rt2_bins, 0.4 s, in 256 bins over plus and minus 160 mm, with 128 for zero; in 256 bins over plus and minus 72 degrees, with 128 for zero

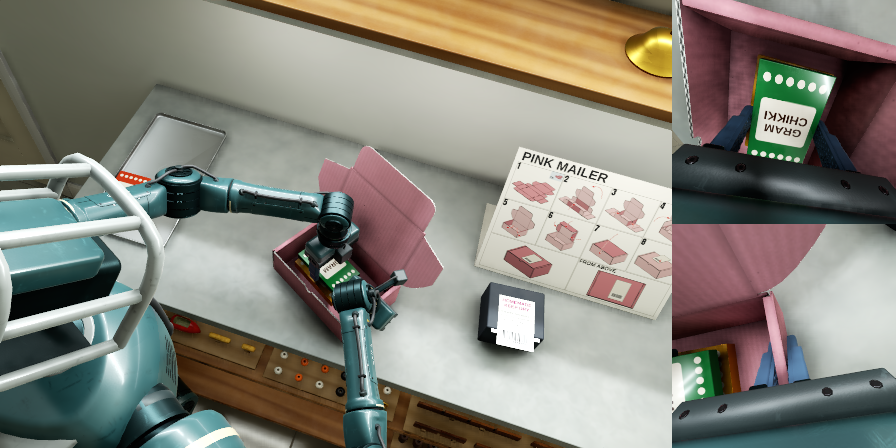R 562 -112 38, 50 0 -87, 1 -100 0, 10. L 539 30 51, 0 1 -100, 100 0 0, 74. Base. Camera 70 -401 1186, 41 37 -84, 75 -66 7

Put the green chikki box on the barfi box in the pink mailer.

0 128 128 128 128 128 128 234 128 128 120 128 128 128 92 128 128 128
